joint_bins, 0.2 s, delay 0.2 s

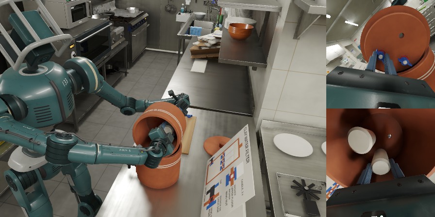R joints 87 -7 -113 44 20 55 127, 504 234 281, -25 96 -10, -58 -7 81, 49. L joints 21 37 17 71 -56 99 -129, 471 354 268, 25 -96 10, -54 -23 -81, 21. Torso joints 487. Base. Camera 923 -566 919, -42 75 -51, 86 51 4

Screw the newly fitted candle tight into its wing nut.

128 128 128 128 128 128 128 92 128 127 128 127 128 129 125 0 128 128 128 128
